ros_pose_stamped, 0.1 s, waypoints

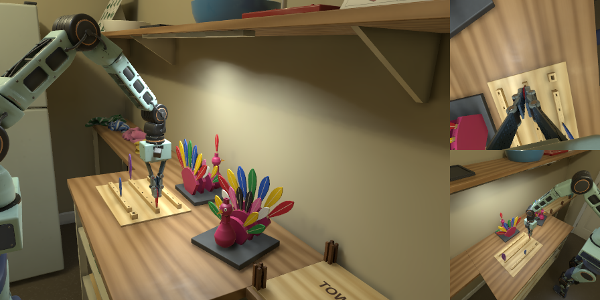R 511 230 940, 1 0 -100, -100 -3 -1, 3. Base. Camera 138 -910 1436, 47 84 -27, 87 -48 3
pose: {position: {x: 0.5107, y: 0.2296, z: 0.9397}, orientation: {x: -0.718, y: 0.696, z: -0.003, w: 0.001}}
gripper: {position: 0.0030}
base: {forward: 0.0000, left: 0.0000, turn_left: 0.000}

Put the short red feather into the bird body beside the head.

pose: {position: {x: 0.5111, y: 0.2287, z: 0.9623}, orientation: {x: -0.718, y: 0.696, z: -0.003, w: 0.001}}
gripper: {position: 0.0003}
base: {forward: 0.0000, left: -0.0003, turn_left: 0.000}
